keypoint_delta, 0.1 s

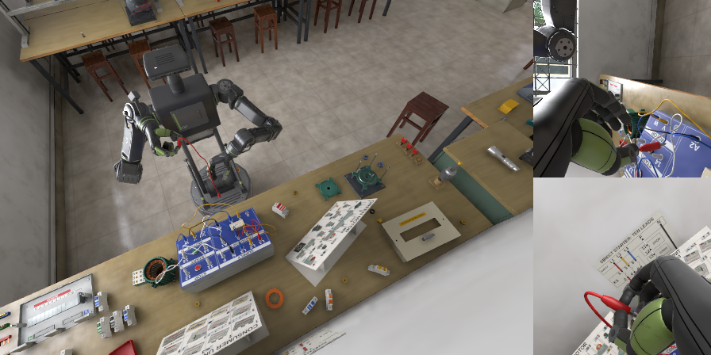R -303 618 491, 96 23 -16, -16 -1 -99, 0, tips 18 36 106, 19 56 108, 6 45 63, -10 43 56, -22 42 51. L -249 915 550, -13 79 -60, 98 2 -19, 25, tips 15 -27 124, 21 -67 126, 4 -66 125, -13 -67 122, -28 -69 109. Base. Camera 2018, -4 86 51, 100 4 0

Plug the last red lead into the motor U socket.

R500500500t502510495i503489493m500500500r500499500l500500500 L500536482494495494503494492t500499500i500500500m500500500 B500500500
